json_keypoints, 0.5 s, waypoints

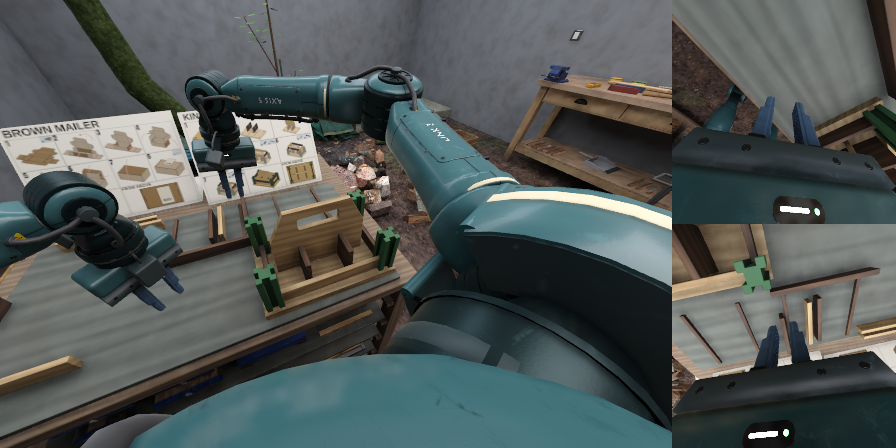R 577 -177 185, 12 7 -99, 29 95 10, 16. L 448 28 122, 0 0 -100, 37 -93 0, 26. Base. Head -43 43. Camera 90 -56 489, 54 -49 -68, -68 -74 0
{"right": {"points": [562.5, -185.1, 303.7, 571.7, -193.7, 183.0, 582.0, -159.5, 186.7]}, "left": {"points": [447.4, 27.7, 242.5, 456.0, 6.3, 122.5, 439.0, 49.0, 122.5]}, "base": [0.0, 0.0, 0.000], "head": [-0.742, 0.750]}

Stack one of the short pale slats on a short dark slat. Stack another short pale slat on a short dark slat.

{"right": {"points": [627.3, -115.4, 215.6, 644.8, -139.6, 98.0, 656.7, -105.7, 98.3]}, "left": {"points": [490.3, 162.4, 219.4, 508.2, 148.3, 99.3, 471.5, 175.9, 99.4]}, "base": [0.0, 0.2, 0.000]}
